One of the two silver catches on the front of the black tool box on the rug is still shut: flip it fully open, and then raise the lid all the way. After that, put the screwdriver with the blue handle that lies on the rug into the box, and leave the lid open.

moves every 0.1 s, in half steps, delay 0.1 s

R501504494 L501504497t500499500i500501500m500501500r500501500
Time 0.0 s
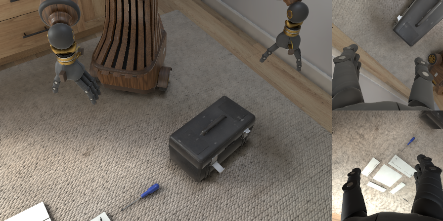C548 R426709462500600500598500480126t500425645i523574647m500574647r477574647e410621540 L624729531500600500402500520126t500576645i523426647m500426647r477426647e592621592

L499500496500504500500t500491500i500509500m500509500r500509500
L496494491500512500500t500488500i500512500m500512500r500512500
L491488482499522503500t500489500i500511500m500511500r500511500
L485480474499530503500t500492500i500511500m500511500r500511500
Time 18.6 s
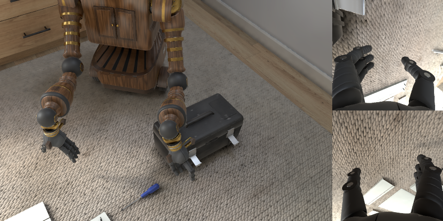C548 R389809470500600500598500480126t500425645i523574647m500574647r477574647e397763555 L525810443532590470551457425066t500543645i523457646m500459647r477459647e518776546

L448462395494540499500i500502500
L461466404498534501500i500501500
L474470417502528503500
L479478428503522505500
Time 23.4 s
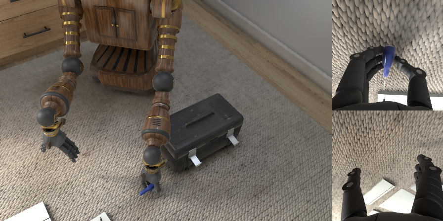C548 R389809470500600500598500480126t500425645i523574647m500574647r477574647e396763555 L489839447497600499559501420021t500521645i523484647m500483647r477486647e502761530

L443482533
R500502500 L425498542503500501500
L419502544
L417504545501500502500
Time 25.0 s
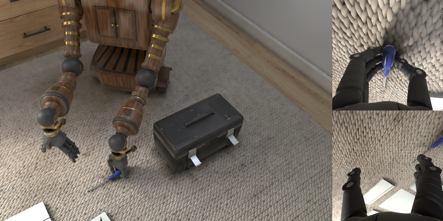C548 R389809470500600500598500480126t500425645i523574647m500574647r477574647e396763555 L451846469494600502559505420021t500521645i523484647m500483647r477486647e482772547

hold
hold
L500502500t500485495i500507497m500509497r500508497
R504500499 L502504499t500494498i500503499m500504499r500504499
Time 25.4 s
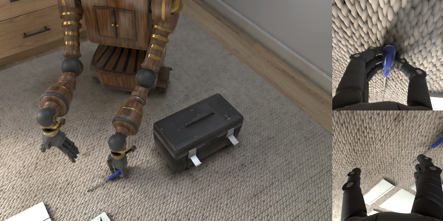C548 R388809470500600500598500479126t500425645i523574647m500574647r477574647e396763555 L451846469494600502559505420021t500521645i523484646m500483647r477486647e482772547

Lt500501500i500499500m500499500r500499500
L503502498t500502500i500498500m500498500r500498500
Lt500503500i500497500m500497500r500497500
R502502499 Lt500504500i500496500m500496500r500496500
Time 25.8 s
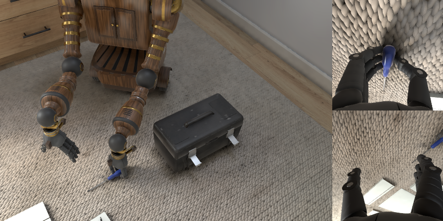C548 R389809470500600500598500480126t500425645i523574647m500574647r477574647e397762555 L451846469494600502560505420025t500523645i523482647m500480647r477483647e482772547

Lt500511500i500488500m500490500r500487500
Lt500522500i500481500m500483500r500481500
R497502499 Lt500526499i500481500m500483500r500480500
Lt500524498m500488499
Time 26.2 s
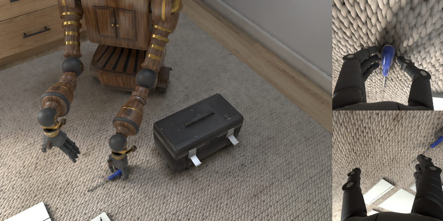C548 R389809470500600500598500480126t500425645i523574647m500574647r477574647e397762555 L451846469494600502560505420051t500536645i523468647m500468647r477469647e482772547

Lt500517497
Lt500501500
Lt500492501
Lt500489502
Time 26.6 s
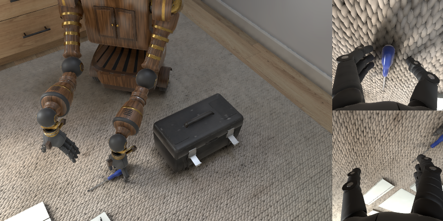C548 R389809469500600500598500480126t500425645i523574647m500574647r477574647e397762555 L451846469494600502560505420076t500552644i523459647m500459646r477459647e482772547

Lt500492501
L499498498
L499496498t500497500
hold
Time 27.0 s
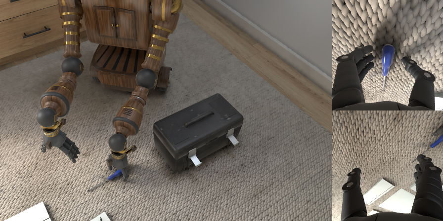C548 R389809470500600500598500480126t500425645i523574647m500574647r477574647e397762555 L451846469494600502560505420067t500544645i523459647m500459646r477459647e482772547

Lt500499500
hold
hold
hold
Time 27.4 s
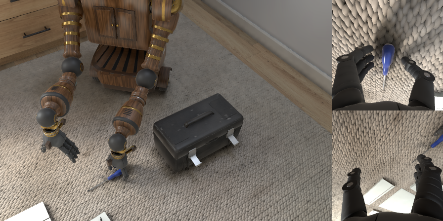C548 R389809469500600500598500480126t500425645i523574647m500574647r477574647e396762555 L451846469494600502560505420066t500543645i523459647m500459646r477459647e482772547

hold
hold
L496504498
hold
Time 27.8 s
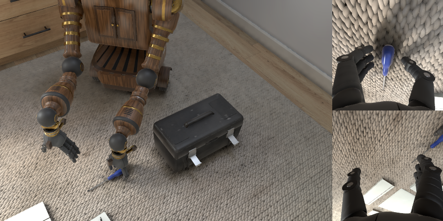C548 R389809470500600500598500480126t500425645i523574647m500574647r477574647e397762555 L451846469494600502560505420066t500543645i523459647m500459646r477459647e482772548

R500502500 L498502497
hold
hold
R503500501 L503500501
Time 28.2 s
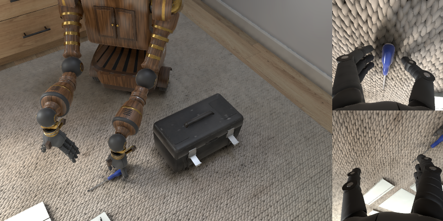C548 R389809470500600500598500480126t500425645i523574647m500574647r477574647e396762555 L451846469494600502559505420066t500543645i523459647m500459646r477459647e482772547

R503492501e501488497 L503492501e499494506
R500476500e501472497 L500478500e499478503
R499462498e499458496 L499464498e498464501
R499454498e499454496 L499454498e498460504
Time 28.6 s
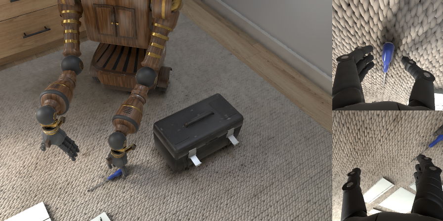C548 R389805470500600500598500480126t500425645i523574647m500574647r477574647e397760555 L451841469494600502560505420066t500543645i523459647m500459646r477459647e482770547

R500452500e499454496 L499452498e498462504
R500458500e501456497 L500460500e498462504
R500460500e501456497 L500462500e499462503
R500462500e501456497 L499462498e498460501
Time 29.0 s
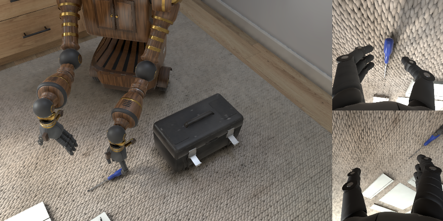C548 R389794470500600500598500480126t500425645i523574647m500574647r477574647e397751554 L451831469494600502560505420066t500543645i523459647m500459646r477459647e482761548

R500462500e501456497 L499462498e498460501
R500462500e501456497 L500464500e499460503
R500462500e501456497 L500462500e499460503
R502462499e501456497 L499462498e498460501
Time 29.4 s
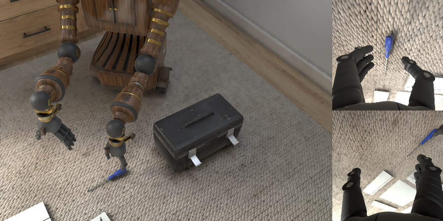C548 R389785470500600500598500480126t500425645i523574647m500574647r477574647e397741554 L451822469494600502560505420066t500543645i523459647m500459646r477459647e482752548

R502470499e501458497 L499470498e498460501
R499482498e499464498 L499482498e500466500
R498494501
hold
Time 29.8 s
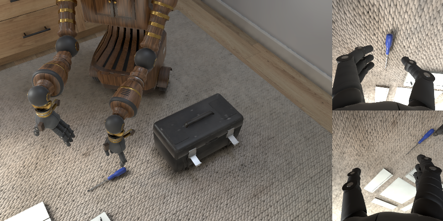C548 R389779470500600500598500480126t500425645i523574647m500574647r477574647e397733554 L451816469494600502559505420066t500543645i523459647m500459646r477459647e482743547

hold
L502500499
hold
L506500501
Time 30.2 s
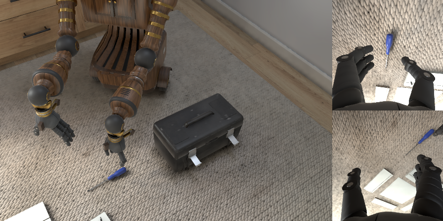C548 R389779470500600500598500480126t500425645i523574647m500574647r477574647e397733555 L451816469494600502560505420066t500543645i523459647m500459646r477459647e482743547

L518494505498500501500
L534486511497502502500
L552476521496502505500
R498502501 L569466529494500506500
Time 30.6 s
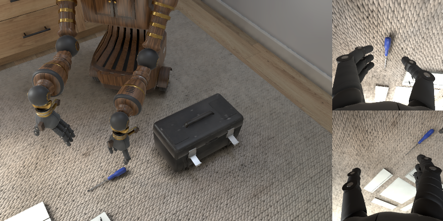C548 R389779469500600500598500480126t500425645i523574647m500574647r477574647e397733555 L457813471493600500559505419066t500543645i523459647m500459646r477459647e484746551

L586458536494500506500
L597454542494500506500
L604454544493502504500
L606456548495502503500
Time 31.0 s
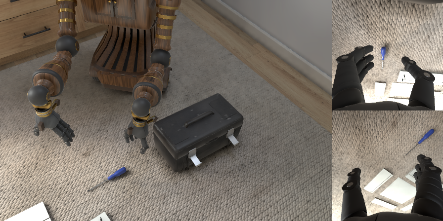C548 R389779470500600500598500480126t500425645i523574647m500574647r477574647e397733555 L476803479488599495559503419066t500543645i523459647m500459646r477459647e498756564

L608462551497502502500
L607468554497502499500
L607474557
L609480560502502496500
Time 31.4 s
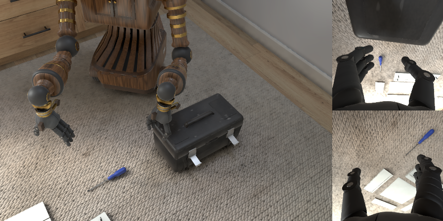C548 R389779470500600500598500480126t500425645i523574647m500574647r477574647e397733555 L500794491487599492558501418066t500543645i523459647m500459646r477459647e523759576

R499502498 L607488561503502493500
L602494557504504492500
R497500499 L598496555506504491500
L593498554508502490500
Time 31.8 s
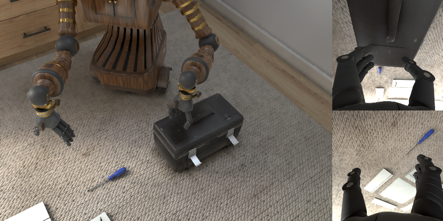C548 R389779470500600500598500480126t500425645i523574647m500574647r477574647e397733555 L524791505492600494556500417066t500543645i523459647m500459646r477459647e555749587

L581500550506502491500
L568502541504502492500
L549502530506502494500
R502502499 L532502520
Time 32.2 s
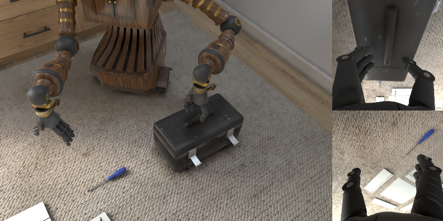C548 R389779470500600500598500480126t500425645i523574647m500574647r477574647e396733555 L541791515499600499554499416066t500543645i523459647m500459646r477459647e579729592

L517502508502500499500
hold
hold
hold
hold
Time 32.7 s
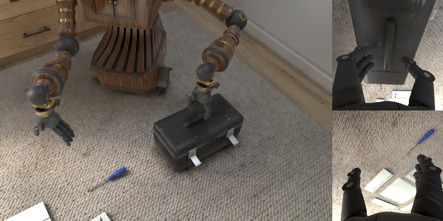C548 R389779470500600500598500480126t500425645i523574647m500574647r477574647e397733555 L544791517500600500554500416066t500543645i523459647m500459646r477459647e584722592

hold
hold
L500504500
hold
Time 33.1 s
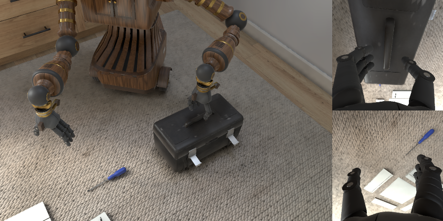C548 R389779470500600500598500480126t500425645i523574647m500574647r477574647e397733555 L544791517500600500554500416066t500543645i523459647m500459646r477459647e584722592

hold
L502502499
Lt500499500i500501500m500501500r500501500
L500512500500502500500t500495500i500505500m500505500r500505500
